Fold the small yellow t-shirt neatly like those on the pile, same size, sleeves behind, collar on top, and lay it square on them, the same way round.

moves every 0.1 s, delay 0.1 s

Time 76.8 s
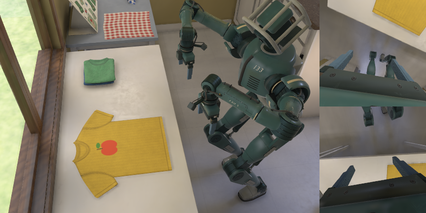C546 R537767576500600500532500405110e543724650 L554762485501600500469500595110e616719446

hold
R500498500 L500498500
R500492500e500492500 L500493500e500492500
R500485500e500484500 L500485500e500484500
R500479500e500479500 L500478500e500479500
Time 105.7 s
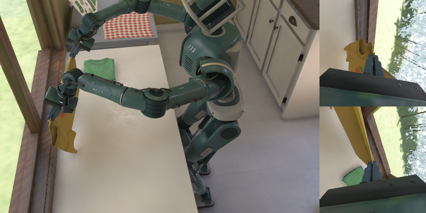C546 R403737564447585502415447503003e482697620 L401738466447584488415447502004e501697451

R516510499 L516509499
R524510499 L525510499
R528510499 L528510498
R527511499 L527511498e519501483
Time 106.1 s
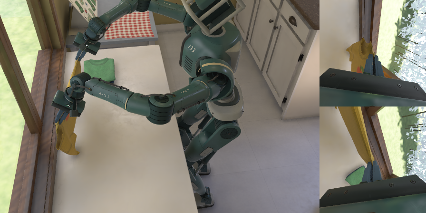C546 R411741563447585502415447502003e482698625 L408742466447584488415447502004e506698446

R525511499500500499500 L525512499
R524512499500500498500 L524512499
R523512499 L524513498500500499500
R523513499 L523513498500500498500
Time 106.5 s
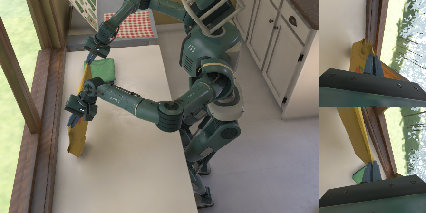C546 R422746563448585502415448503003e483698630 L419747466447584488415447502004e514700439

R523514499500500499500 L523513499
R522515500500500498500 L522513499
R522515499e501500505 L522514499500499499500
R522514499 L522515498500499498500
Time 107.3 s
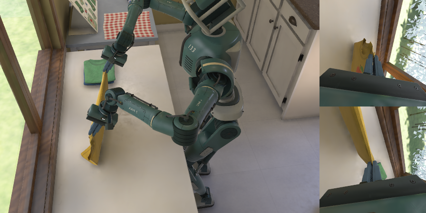C546 R441758563450587501413450503003e484700635 L438759465450586488414450502004e526706430

R522516499501500499500 L521515499
R522516499501500498500 L521515499
R521516499 L521516498500499499500
R520516499 L520517499500499498500
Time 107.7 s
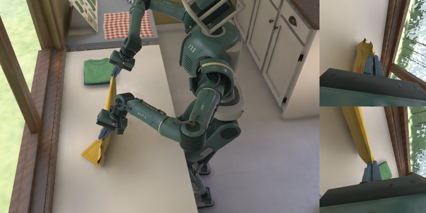C546 R450765562452588502412452502003e483702636 L447766465451586488413451502004e533710427

R520517500500500499500 L520517499
R521517500500500498500 L520517499500500499500
R521517499 L520517499500500499500
R520517499500500499500 L520516499500500498500
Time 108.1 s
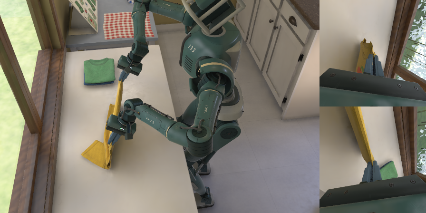C546 R459772562453588501412453503003e482705635 L456773465453587487412453502004e539714425

R520518499500500498500e498505496 L520517499
R520517499 L520518499
R520517500 L520518499500500499500
R520517500501499498500 L519517499500500498500
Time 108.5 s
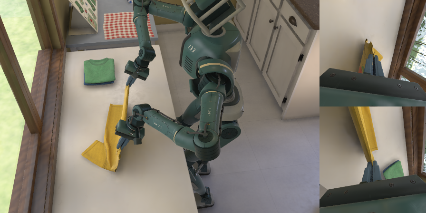C546 R467779562455589501411455503003e481708633 L465780464454588487411454502004e545718423

R520518499 L519517499
R520518499500500498500 L520518499500499498500
R520518499500500498500 L520518499500500498500
R519518500500500498500 L519518499499500498500
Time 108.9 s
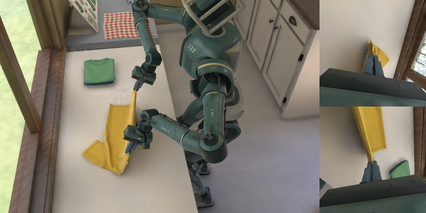C546 R477788562457590501410457502003e480714630 L474789464457589487410457502004e552721423

R519518500500500498500 L518519499500500498500
R518519500500500498500 L517519499500500498500
R517520500500500498500 L517520499500500498500
R517520499500500498500 L517520499500499497500
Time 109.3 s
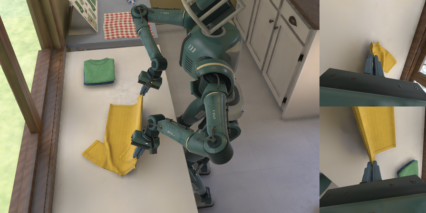C546 R483795562459591501409459503003e480719628 L481796464459590487409459503004e555722423

R516519500500500498500 L516520499500499497500
R514519500500500497500 L514519499500500498500
R513518500 L512518500500500498500
R512517500500500498500 L511517499
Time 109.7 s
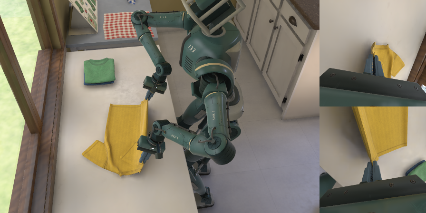C546 R490803561462593501407462503003e479726625 L487804464462592487408462502004e556722423

R510516500e500508494 L510515499500500498500
R508515500501499498500e500507495 L509514500
R507512500e501509496 L507513500
R506511500500500499500e501509498 L506512500500499499500
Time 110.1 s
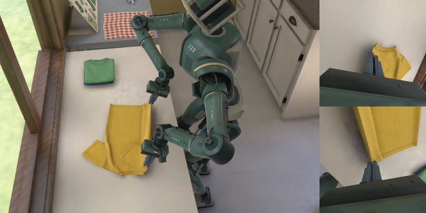C546 R494810561464593501407464502003e480730623 L491811464464592487407464503004e555722423

R505510500e501507498 L505510500500499498500
R504509500500500499500 L504509500
R504507500 L503507499
R503506500 L502505499
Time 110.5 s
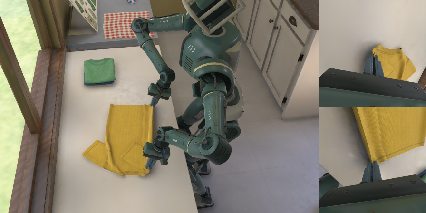C546 R496814561465594501406465503003e480734622 L493815464465593487406465502004e553722423

L501503500
hold
hold
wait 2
R500500501500500499510 L501500499500501499510
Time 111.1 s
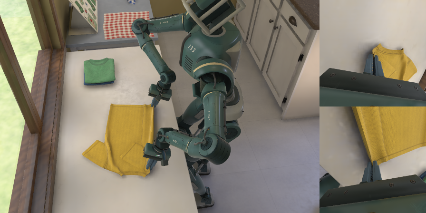C546 R496815561465594501406465503003e480735621 L494816464465593487406465502004e552723423

R500500501500500499508 L501500499500501499508
R501500500500500499500 L501500500499501499500
R501500499500500499505 L501500501499501499507
R502500499500500499500 L502500500500501499500
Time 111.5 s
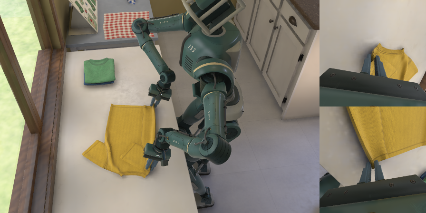C546 R497815561467594501406466503011e480735622 L494816463466593487406466503012e552723423

R503500500500500498513 L502500500500501498509
R504500500500500497500 L503500500500500497500
R504499500500500496506 L504500500500500496507
R505499500500500496500 L505499500500500496500
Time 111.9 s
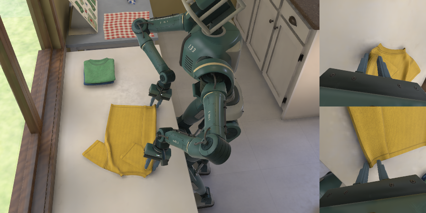C546 R498815561470595501405470503029e480735622 L495816464470594487405470504031e552723423

R506499500500500496500 L506499500500500496500
R507497499499500495500 L507497500500500495500
R507495499499500494500 L507495500500499494500
R507492500500500494500 L507491500501499494500
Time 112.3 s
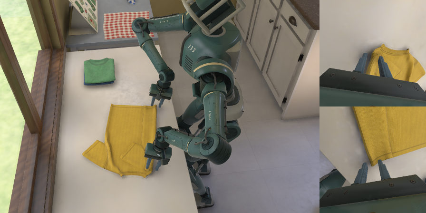C546 R500814561476597501403476503031e480735623 L498815463475596487403476504033e553722423

R507489500500500494500 L507489501501500494500
R504487499500500494500 L505488501501500494500
R501487500500500495500 L501487501501500495500
R499486500499500495500 L500485501502500495500
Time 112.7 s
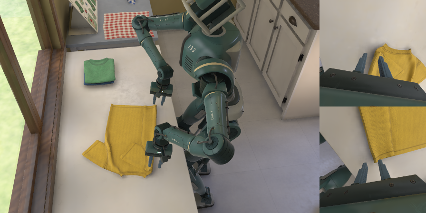C546 R503810561484599501401484502031e480732626 L500811464484598489401484503033e555722423

R500484499499500495500 L499483501502500495500
R499484499500500495500 L499484502501500495500
R499487500500500496500 L499487502501500496500
R499492500 L499492501
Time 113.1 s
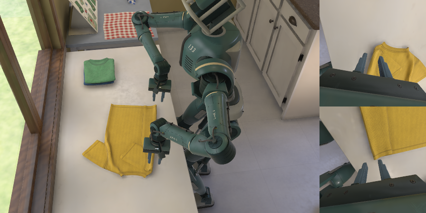C546 R503803561491600500400491502031e480728629 L500804464491599491400491503033e556722423

R500497500
hold
hold
R497499500 L497498501
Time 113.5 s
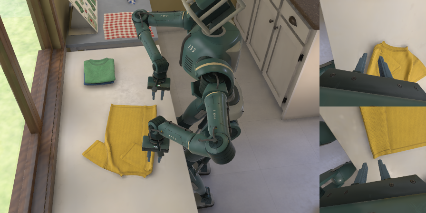C546 R503801561493600500400493502031e480727630 L500802465493599492400493503033e556721423

R494497500500500499500 L494496502501500499500
R490495501500501498500 L489493502501500498500
R488494501500500498500 L486491503501500497500
R485492500500500497500 L481489504502500497500
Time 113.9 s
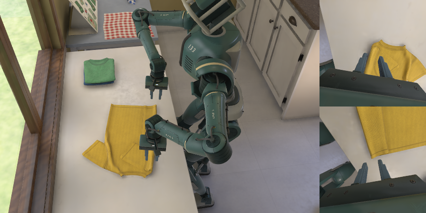C546 R499799561495600500400495503031e481726632 L496799466495600493400495503033e552721423

R482492500500500497500 L478489505502500497500
R478495501500500497500 L473492506502500497500
R476497502500500498500e502499504 L470496508502500498500e470500506
R475499502e501496504 L468498509502500499500
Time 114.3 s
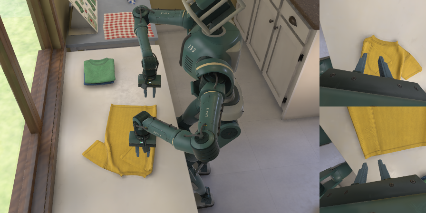C546 R491797561499600500400499503031e481724634 L486796468499600496400499503033e543719424

R474500501e500494501 L467500510
R472501501 L465500512501500500500
R472502502 L463501513501500500500
R471501502 L462500513
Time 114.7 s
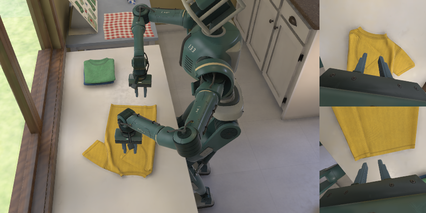C546 R480797562500600500400500503031e481722635 L472796472500600498400500503033e529719428

R472501501 L463501513501500500500
R472501501 L463502512
R473502501 L463502511501500501500
R474502501 L465501511501500501500
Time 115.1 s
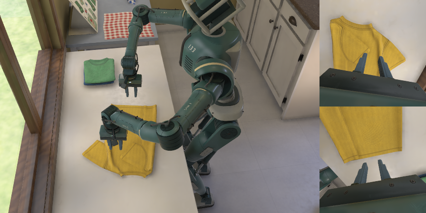C546 R468798562500600500400500503031e481723634 L455797477501600499400501503033e515720435

R476502501 L467502511
R477504501 L469505510
R478507501 L469508509e479503521
R478510501 L470511508e479504523
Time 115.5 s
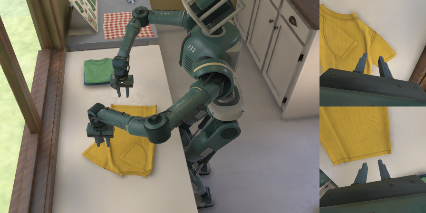C546 R457799562500600500400500503031e481724632 L441798481500600500400500503033e504722444

R479513501 L471513508
R481514501 L473515508
R483514501 L476516507
R486513500 L479514505
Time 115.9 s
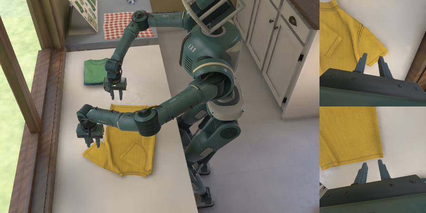C546 R449805562500600500400500503031e480728628 L429804485501600500400501503033e495725454

R489511500 L484512504
R492508500 L488509503
R494505501 L491506502
R497503501 L495503501
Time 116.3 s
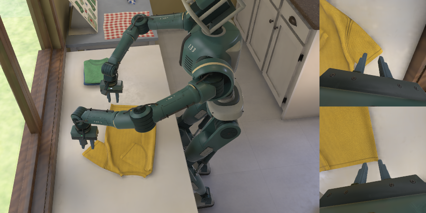C546 R444809562500600500400500503031e480731625 L423809486500600500400500503033e490729462

R499501500
hold
hold
R500501500 L500502500
R500503500 L500504500
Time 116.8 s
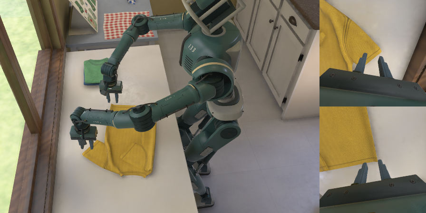C546 R444810562500600500400500503031e480731625 L422810486500600500400500503033e489730464

R501506499 L500506499
R501508498 L500508499
R501510498 L500510499
R501510498 L501511499
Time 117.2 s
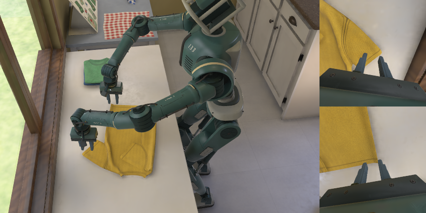C546 R444812562500600500400500503031e480732624 L422812486500600500400500503033e489732464

R502510498 L501511498
R502510498 L501511498
R501510499 L500510499
R500509499 L500510499
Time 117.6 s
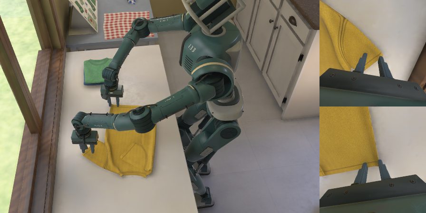C546 R445817561500600500400500503031e481736622 L423817485500600500400500503033e489735466

R501507499 L500507499
R501504499 L500505499
R501504499
hold
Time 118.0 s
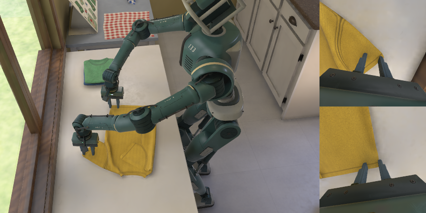C546 R445818561500600500400500503031e481736622 L423820485500600500400500503033e489736466

hold
R502503499500500500496 L501502500500500500496
R502503499500500500490 L502502500500500500490
R502503499 L502502500500500500496
R502503500500500500497 L502502499500500500497
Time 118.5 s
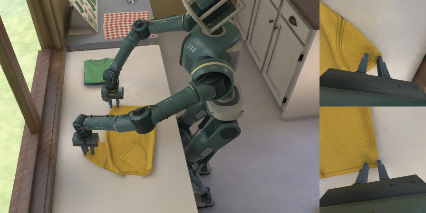C546 R445818560500600500400500503022e481736622 L423820485500600500400500503023e489736466

L502502499
R502503500500500500497 L502502499500500500493
R503503500 L502502499
R502503500500500500495 L502502499500500499496
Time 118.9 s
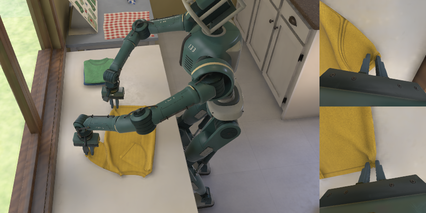C546 R446818560500600500400500503016e481736622 L424820485499600500400499503016e490736465

R503503501 L502502499
R502503501500500500497 L502502500500500500497
R502503501 L503502500
R502503501500500500497 L503502500500500500497
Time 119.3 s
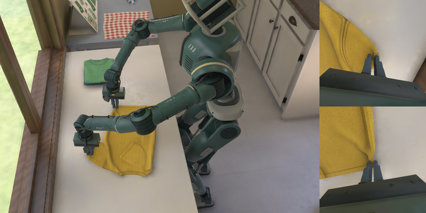C546 R447818560500600500400500503007e481736622 L424820485500600500400500503009e490736464

hold
R502503501500500499504 L502502499500500499504
hold
R502503501500500500495 L501502499500500500495
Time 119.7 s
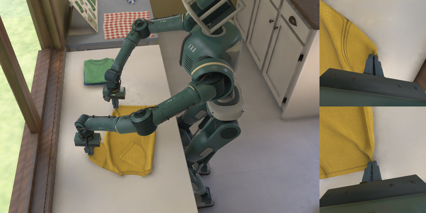C546 R447818560500600500400500503004e481736623 L425820485500600500400500503004e491736463

Le498497500
hold
R501503500501500499500
hold
